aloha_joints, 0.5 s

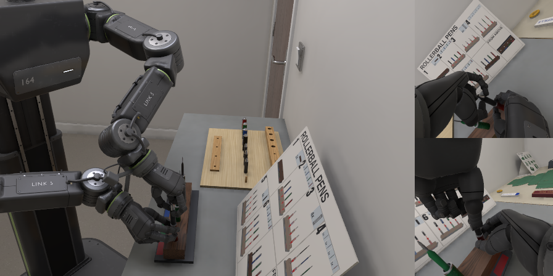R joints 40 31 -76 93 -19 -47 152, 581 -38 72, 49 69 -53, 82 -58 0, 7, tips 13 29 104, 19 48 105, 6 50 105, -9 36 47, -18 35 43. L joints 84 -1 -112 72 50 -80 110, 579 -38 118, 5 6 -100, -91 -41 -7, 0, tips 7 -32 90, 22 -47 92, 6 -38 58, -8 -34 53, -17 -34 47. Torso joints 801. Base. Camera 977 -480 616, -51 73 -46, 81 58 2
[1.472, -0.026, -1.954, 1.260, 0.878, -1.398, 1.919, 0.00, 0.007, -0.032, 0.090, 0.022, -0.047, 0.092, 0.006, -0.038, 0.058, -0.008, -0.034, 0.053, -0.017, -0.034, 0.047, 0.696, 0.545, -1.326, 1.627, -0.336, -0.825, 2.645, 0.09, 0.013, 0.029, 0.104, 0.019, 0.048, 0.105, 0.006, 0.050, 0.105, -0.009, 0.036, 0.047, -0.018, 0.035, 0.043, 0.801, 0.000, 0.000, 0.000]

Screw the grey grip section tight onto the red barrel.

[1.472, -0.027, -1.954, 1.258, 0.879, -1.399, 1.918, 0.08, 0.016, -0.026, 0.090, 0.015, -0.053, 0.092, 0.006, -0.038, 0.058, -0.008, -0.034, 0.053, -0.017, -0.034, 0.048, 0.694, 0.549, -1.327, 1.633, -0.336, -0.826, 2.645, 0.00, 0.013, 0.044, 0.099, 0.018, 0.038, 0.101, 0.005, 0.042, 0.101, -0.009, 0.036, 0.047, -0.018, 0.035, 0.043, 0.801, 0.000, 0.000, 0.000]
